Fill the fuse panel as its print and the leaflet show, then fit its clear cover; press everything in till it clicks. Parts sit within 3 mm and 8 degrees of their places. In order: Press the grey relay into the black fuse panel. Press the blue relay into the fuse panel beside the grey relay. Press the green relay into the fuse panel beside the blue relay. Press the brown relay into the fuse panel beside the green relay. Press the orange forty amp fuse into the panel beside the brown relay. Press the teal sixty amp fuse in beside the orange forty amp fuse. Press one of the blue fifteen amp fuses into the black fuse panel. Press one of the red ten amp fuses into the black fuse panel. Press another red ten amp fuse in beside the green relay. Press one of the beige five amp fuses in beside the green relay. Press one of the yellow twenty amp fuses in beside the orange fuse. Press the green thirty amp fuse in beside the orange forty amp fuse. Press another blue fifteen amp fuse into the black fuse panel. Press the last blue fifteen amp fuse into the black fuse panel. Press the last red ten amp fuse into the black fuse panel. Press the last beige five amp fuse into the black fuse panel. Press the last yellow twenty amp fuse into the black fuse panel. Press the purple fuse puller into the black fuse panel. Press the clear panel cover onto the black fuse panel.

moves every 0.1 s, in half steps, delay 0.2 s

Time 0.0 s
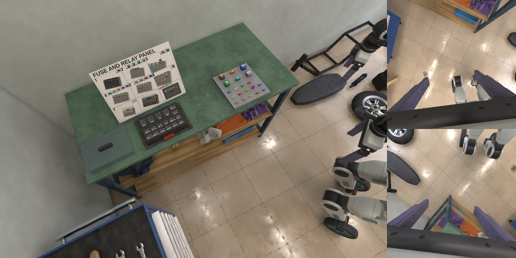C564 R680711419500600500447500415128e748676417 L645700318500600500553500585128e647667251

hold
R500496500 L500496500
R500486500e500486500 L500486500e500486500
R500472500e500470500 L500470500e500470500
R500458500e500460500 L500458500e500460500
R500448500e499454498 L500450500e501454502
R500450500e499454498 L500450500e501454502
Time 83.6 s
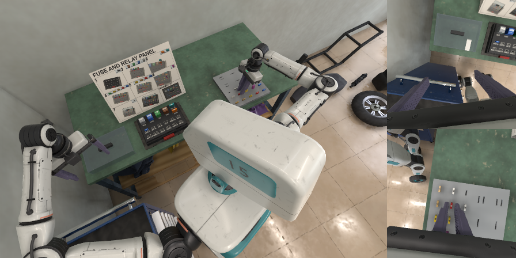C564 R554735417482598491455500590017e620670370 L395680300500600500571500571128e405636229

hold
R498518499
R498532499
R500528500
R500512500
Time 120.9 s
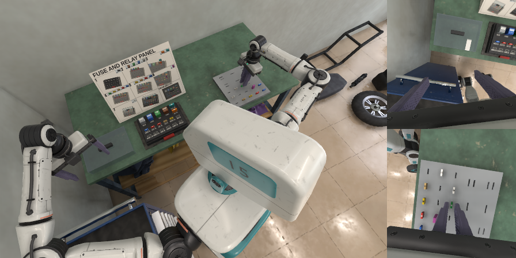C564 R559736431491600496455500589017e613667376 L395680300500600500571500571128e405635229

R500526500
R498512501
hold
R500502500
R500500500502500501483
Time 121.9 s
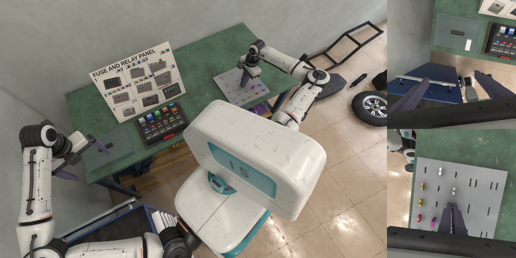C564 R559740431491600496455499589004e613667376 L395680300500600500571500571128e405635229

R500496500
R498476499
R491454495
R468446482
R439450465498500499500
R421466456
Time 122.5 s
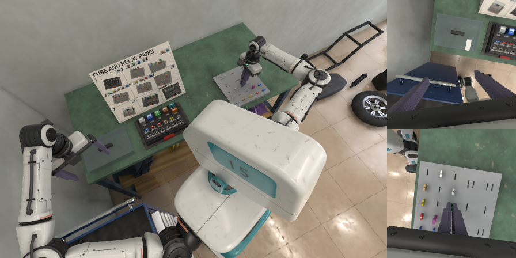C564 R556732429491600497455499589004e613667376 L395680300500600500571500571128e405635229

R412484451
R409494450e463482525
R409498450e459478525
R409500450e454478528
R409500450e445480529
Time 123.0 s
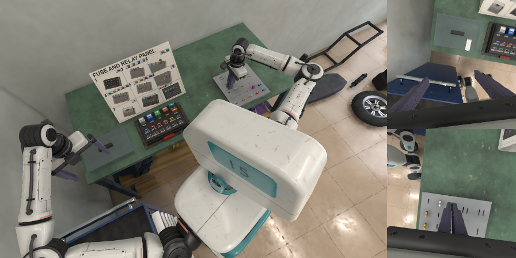C564 R530728415492600496455500589004e604662383 L395680300500600500571500571128e405635229

R409500450e441476528
R409500450
R409500448
R409500450
R409500450
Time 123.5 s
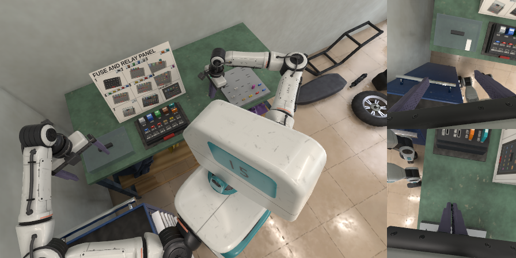C564 R508728403492600496455500589004e587656391 L395680300500600500571500571128e405635229

R409500450
R409500450
R409498450e413482503
R411500450
R416502454
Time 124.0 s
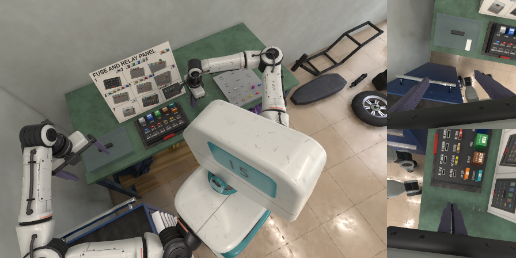C564 R480728388492600496455500589004e563652395 L395680300500600500571500571128e405635229

R432508461
R452512473
R475510486
hold
hold
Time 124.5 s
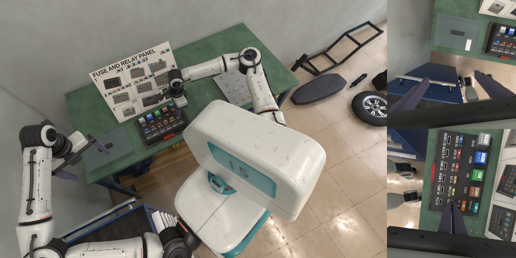C564 R467730380492600496455500589004e546652393 L395680300500600500571500571128e405635229

hold
R499508502
R499516502
R500520500
R500518500
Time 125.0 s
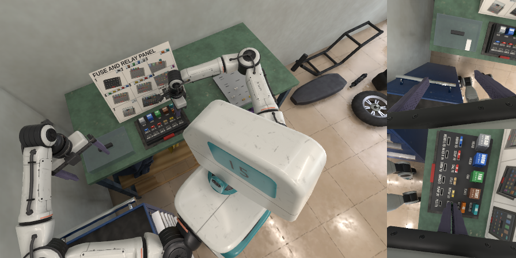C564 R466732380491600495455500589004e546653393 L395680300500600500571500571128e405635229

R499518502
R499520502
R499518502
hold
R501504502
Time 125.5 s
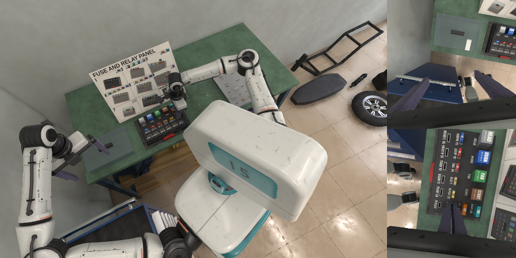C564 R466734380491599495455500589004e546654394 L395680299500600500571500571128e405635229

R501498502
R501496502
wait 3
R499496502502500501515
R499496502502500501513
hold
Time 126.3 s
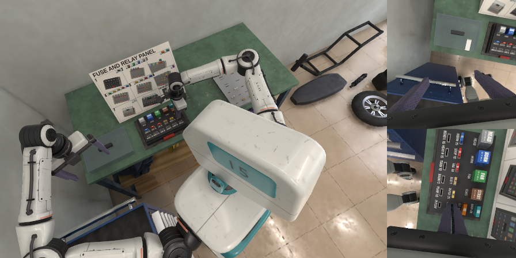C564 R466734380491599495455500589004e546654394 L395680300500600500571500571128e405635229

hold
R502496499
R506480502
R515462507
R544466520e547480504
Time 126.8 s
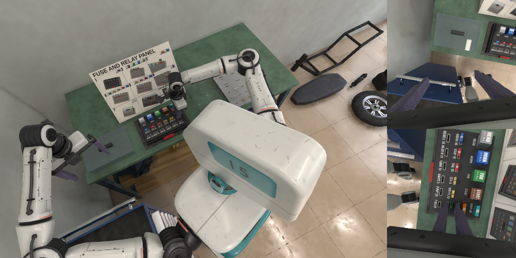C564 R467733381491600496455499589017e547653394 L395680300500600500571500571128e405635229

R574480533
R592494540
R596500541
R596500543
R596500543
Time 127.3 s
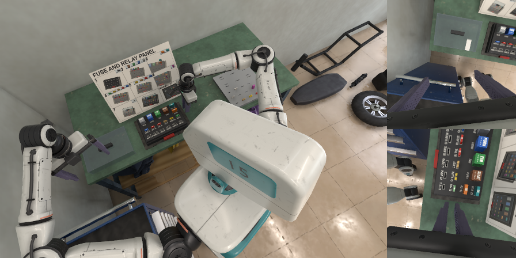C564 R484727388490599496455499589017e568652395 L395680300500600500571500571128e405635229

R596500541
R594500541
R594500543
R596502543
R596500543
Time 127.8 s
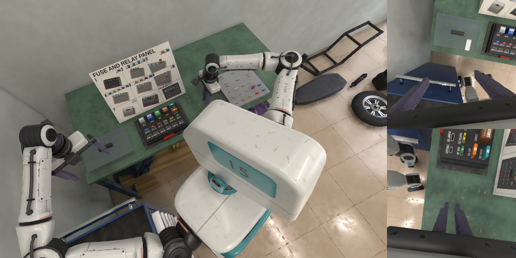C564 R512726401490599496455499589017e593658389 L395680300500600500571500571128e405635229

R596500541
R594500541
R594500543
R596500543
R596502541
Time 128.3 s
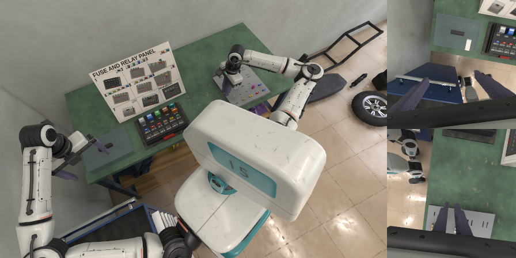C564 R538726412490599496455499589017e611665378 L395680300500600500571500571128e405635229

R594502543
R594502543e525518472
R596502543e520520475
R594506543
R590518540
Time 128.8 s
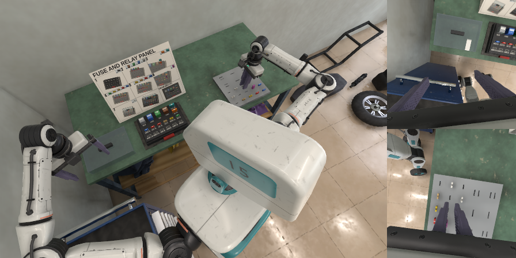C564 R562727422490599496455499589017e620670370 L395680300500600500571500571128e405635229

R583530535
R560536529
R537538517
R517524507
hold
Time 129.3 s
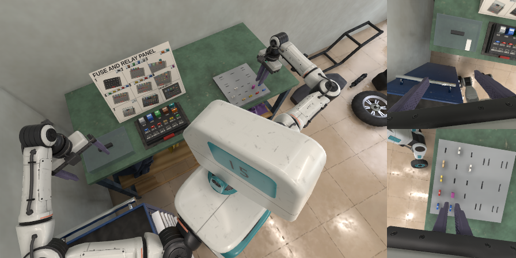C564 R583733431490599496455500589017e622671367 L395680300500600500571500571128e405635229

R499500502
hold
R500502500
R498516499
R498530499
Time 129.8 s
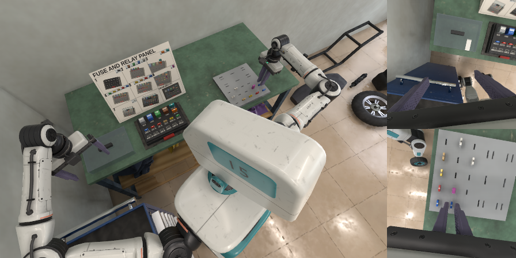C564 R584736432491600496455499589017e622671366 L395680300500600500571500571128e405635229

R500526500
R500512500
R499504502
hold
R500500500
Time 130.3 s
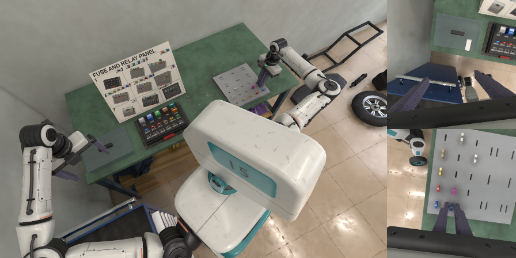C564 R584741432491600496455499589017e622671367 L395680300500600500571500571128e405635229

R500500500500500500483
hold
hold
hold
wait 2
R500494500
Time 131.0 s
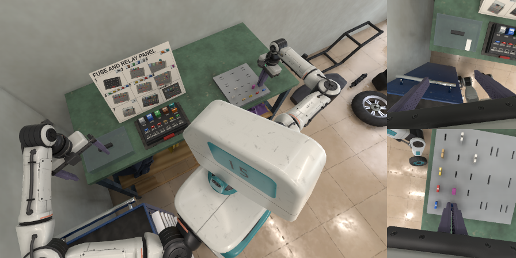C564 R584741432491600496455499589004e622671367 L395680300500600500571500571128e405635229

R500474500
R495454496e497506503
R472440483
R448438472
R428454462
R413472455
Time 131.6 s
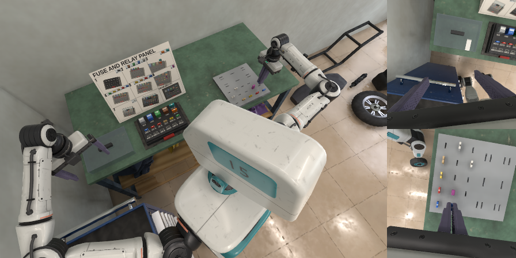C564 R580730430491600497455499589004e622672367 L395680300500600500571500571128e405635229

R408488451
R406496451498500501500
R406500451
R406500451
R406500451
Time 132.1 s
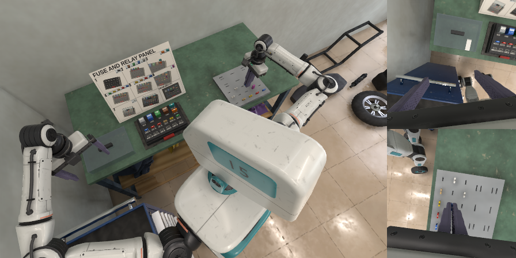C564 R556725417492600496455500589004e617668372 L395680300500600500571500571128e405635229

R404500450
R406500451
R406500451e445472538
R406500451e437464537
R406500451e433468536
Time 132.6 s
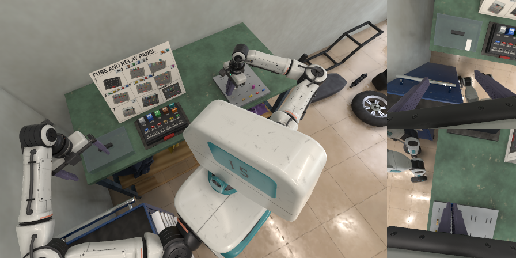C564 R530725404492600496455500589004e605662383 L395680300500600500571500571128e405635229

R408498451
R408500451
R406500453
R404500452
R406500451e402476514
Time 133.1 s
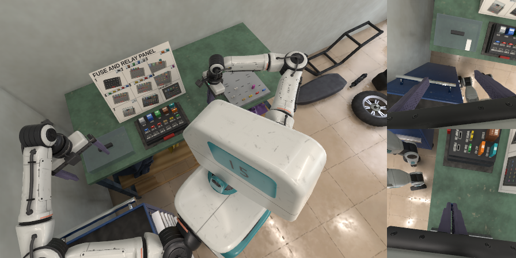C564 R502725390492600496455500589004e583655392 L395680300500600500571500571128e405635229

R406500451e406474507
R408498451
R408498451
R406500451
R406500451
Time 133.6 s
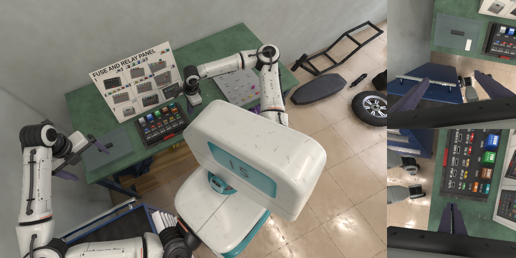C564 R479725378492600496455500589004e555649394 L395680300500600500571500571128e405635229

R406500451
R406500451
R406500453e408494460
R407502453e409498454
R409506454
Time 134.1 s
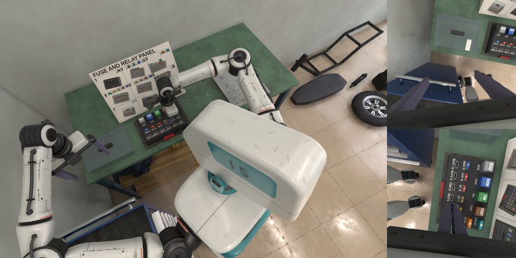C564 R453725364492600495455501589004e528649386 L395680300500600500571500571128e405635229

R417512456
R434520468
R456526479
R478518491
hold
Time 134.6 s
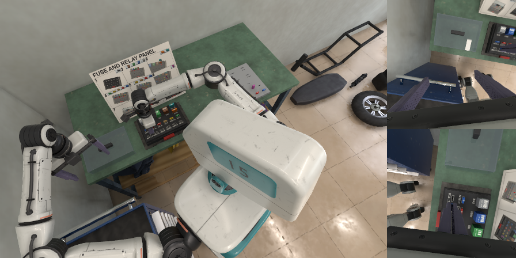C564 R431729353492600495455500589004e509653374 L395680300500600500571500571128e405635229

hold
hold
R499508502
R499516502
R500520500
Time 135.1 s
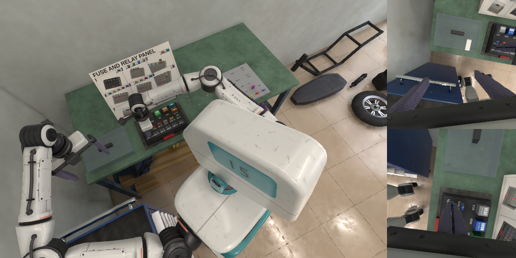C564 R430730353491599496455500589004e509654374 L395680300500600500571500571128e405635229

R500518500
R499518502
R499520502
hold
hold
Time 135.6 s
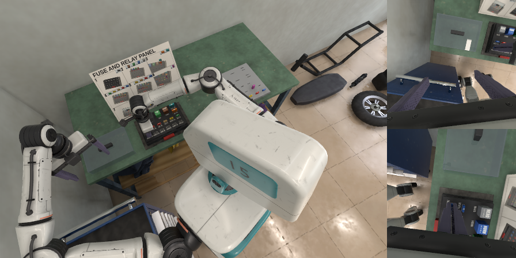C564 R430734353491599495455500589004e508656374 L395680300500600500571500571128e405635229

R499502502
R499496502
R499494502
hold
hold
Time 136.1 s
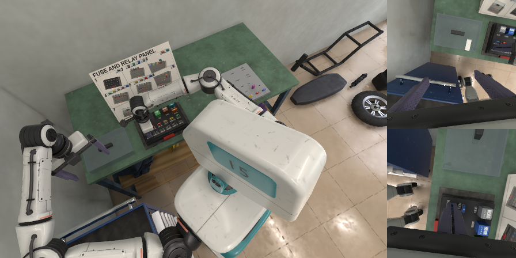C564 R430734353491599495455500589004e508656374 L395680300500600500571500571128e405635229

R499494502502502501514
R499494502502502501513
hold
hold
hold
R502502499
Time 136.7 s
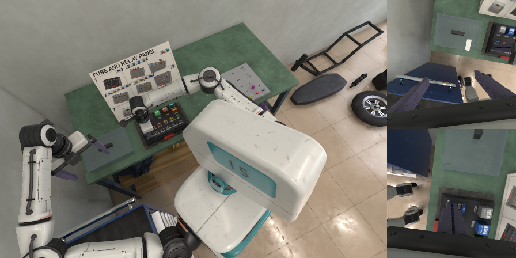C564 R430733353491599496456499590017e508655374 L395680300500600500571500571128e405635229

R504492499
R508470502
R528462512
R561474527
R587488539499500498500
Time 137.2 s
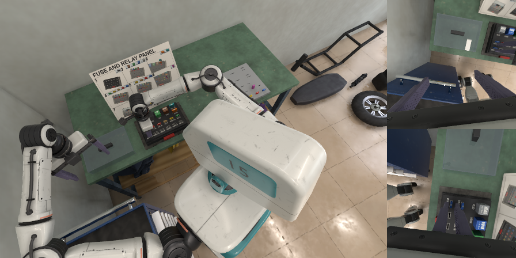C564 R434727355491599496456499590017e511652376 L395680299500600500571500571128e405635229

R596496543
R596500543501500496500
R596502541e588492539
R596502541e591490531
R597502544499500496500
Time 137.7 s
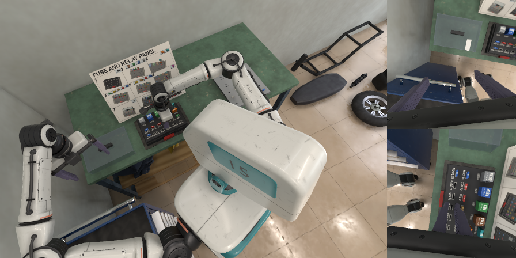C564 R457726365491600497456499590017e534649389 L395680300500600500571500571128e405635229

R597500544
R596502541
R596502541501498496500
R596500543
R596500543501500496500
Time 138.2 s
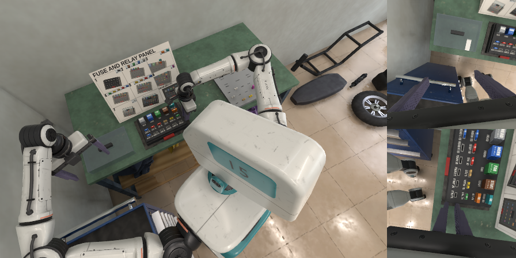C564 R486727377493600497455499589017e561650394 L395680300500600500571500571128e405635229

R596500543e595512489
R596500543501500496500e595514483
R596500543e590524477
R594502541499500496500e588528472
R594502541501500496500e581526466
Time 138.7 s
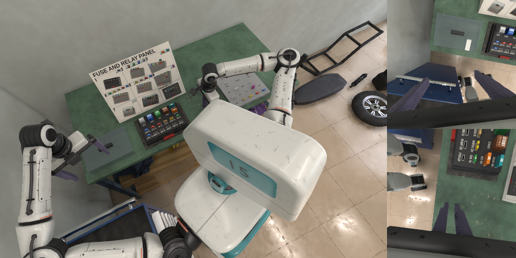C564 R512726389495600498455499589017e588655390 L395680300500600500571500571128e405635229

R596500543
R596500543501500496500
R596500543
R594500543
R594500543501500496500
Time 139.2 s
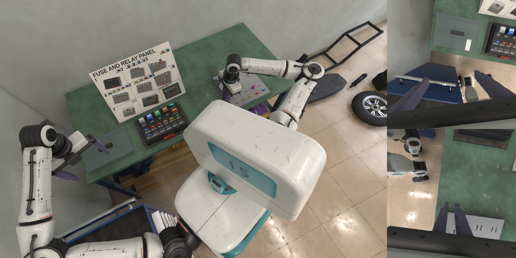C564 R536727399496600498455500589017e610665379 L395680300500600500571500571128e405635229

R596500543
R595500545501502496500
R596500543
R596502543501500496500e525524466
R596504543e519524470
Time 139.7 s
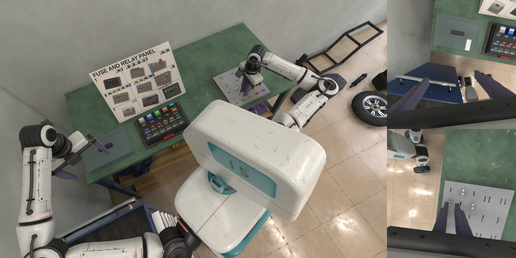C564 R562727411498600499456500590017e622672366 L395680300500600500571500571128e405635229

R592512542503500497500
R586524540
R571534534
R547540523
R526532512
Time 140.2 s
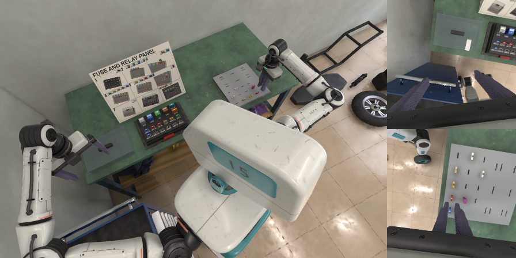C564 R587733422499600500455500590017e627676359 L395680300500600500571500571128e405635229

R511516505
R501502502501500498500
hold
hold
hold
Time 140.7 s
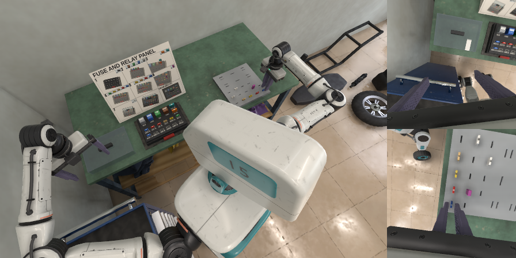C564 R589736423500600500455500589017e627676358 L395680300500600500571500571128e405635229

R500516500e501508496
R500532500e501510496
R500526500
R501514498
R498504499
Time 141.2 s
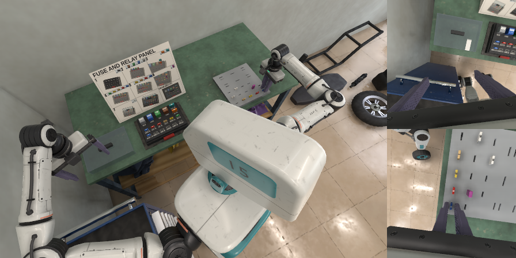C564 R589740423500600500455500589017e627677358 L395680300500600500571500571128e405635229

hold
hold
R500500500500500500483
hold
hold
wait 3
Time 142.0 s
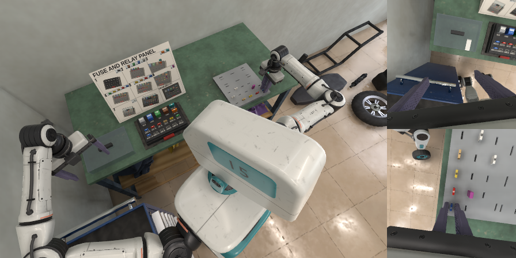C564 R589741422500600500455500589006e627677358 L395680300500600500571500571128e405635229

R500496500
R498476499
R493454496
R465446483
R435452472
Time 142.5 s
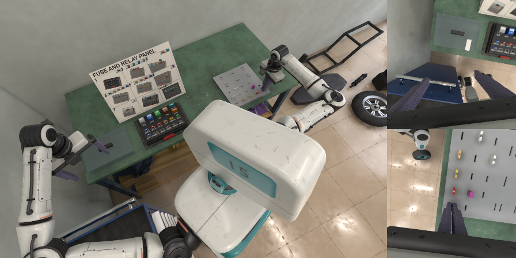C564 R588736422500600500455500589004e627677358 L395680300500600500571500571128e405635229

R417468465
R408482460e484490526
R404494457e475490534
R403498456
R404500457
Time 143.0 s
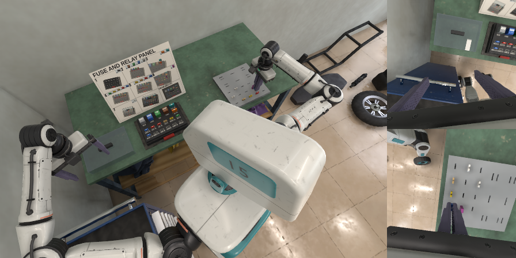C564 R566728413501600500455500590004e623674365 L395680300500600500571500571128e405635229

R404500457
R403500456
R402500458
R402500458
R402500458
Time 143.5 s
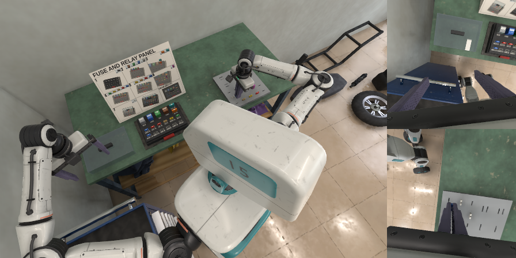C564 R542728402501600500455500590004e611665378 L395680300500600500571500571128e405635229

R404500457e422460543
R404500459
R404498459
R402500458
R402500458
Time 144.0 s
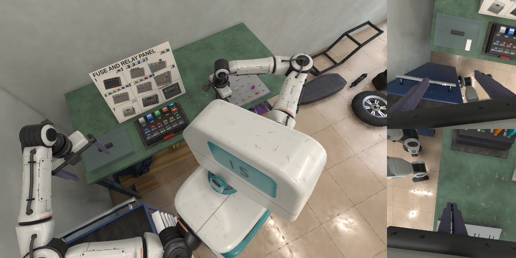C564 R513728390501600500455500590004e588655391 L395680300500600500571500571128e405635229

R403500456e398474513
R404500457
R404498459
R404500459
R404500459
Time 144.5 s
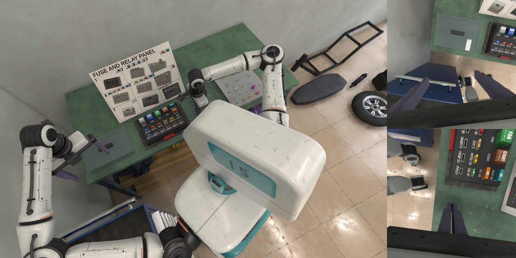C564 R489728379501600500455500589004e559649394 L395680300500600500571500571128e405635229

R404500457
R403498456
R404500457e404498465
R404500459501500502500e406498457
R406500459
